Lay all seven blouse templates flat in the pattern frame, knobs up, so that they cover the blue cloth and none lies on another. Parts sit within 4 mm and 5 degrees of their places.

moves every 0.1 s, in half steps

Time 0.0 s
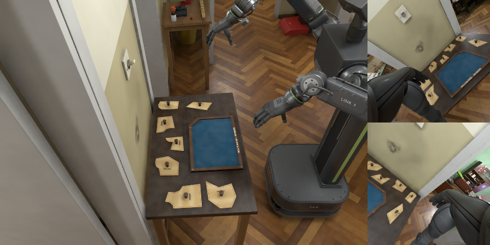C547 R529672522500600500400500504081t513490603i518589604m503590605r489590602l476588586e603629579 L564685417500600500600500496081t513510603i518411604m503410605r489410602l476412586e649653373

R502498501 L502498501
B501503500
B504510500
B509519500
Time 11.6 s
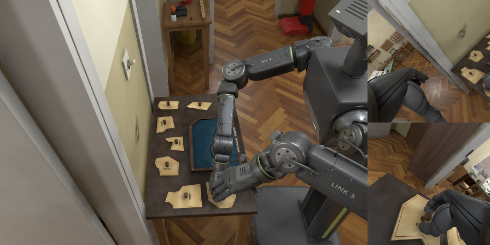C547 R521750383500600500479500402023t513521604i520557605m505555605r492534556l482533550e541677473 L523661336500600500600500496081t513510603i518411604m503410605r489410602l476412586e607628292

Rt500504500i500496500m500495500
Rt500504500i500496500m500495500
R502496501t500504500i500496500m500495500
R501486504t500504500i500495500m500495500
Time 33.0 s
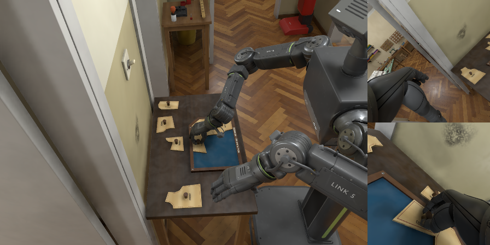C547 R501748447496600502400496507012t513527605i520551606m506552606r492534554l482533549e559689511 L523661336500600500600500496081t513510603i518411604m503410605r489410602l476412586e607628292

R502482501t500494500i500506500m500505500
R502472501t500489500i500510500m500510500r500500501l500500501
R500464502500502500500t500491500
R492464508500504498500t500495500
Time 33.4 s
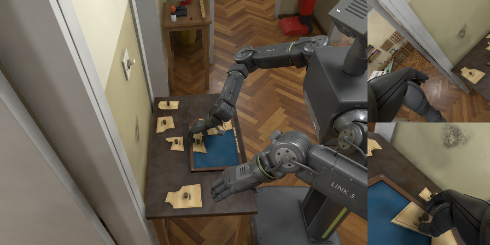C547 R501744447496600502400496508031t513518605i520561606m506561606r492534555l482533549e559687512 L523661336500600500600500496081t513510603i518411604m503410605r489410602l476412586e607628292

R468472529497516497500
R441486554497528495500e489484499
R414496579497540497500e484484492
R399498591497548497500e479486481
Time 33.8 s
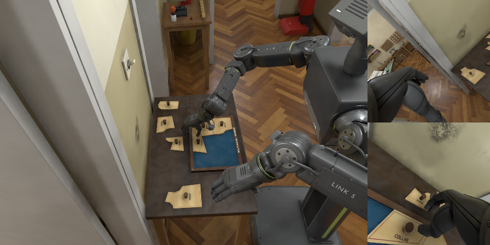C547 R492741454499600501402499521034t513516605i520562606m506563606r492534555l482533550e557684512 L523661336500600500600500496081t513510603i518411604m503410605r489410602l476412586e607628292

R392498597498552499500e474490469
R388498598500554500500e469490456
R390500597500554502500
R395502594500552502500
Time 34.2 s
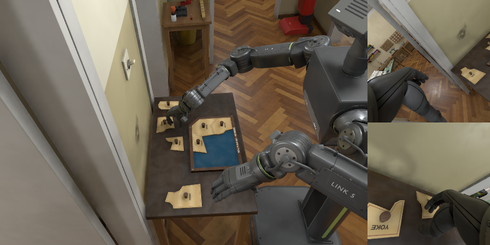C547 R473741471501600500414501551034t513516605i520562606m506563606r492534555l482533550e552683506 L523661337500600500600500496081t513510603i518411604m503410605r489410602l476412586e607628292

R418508576500542502500
R443514553502528501500
R472512528502514501500
R489506513
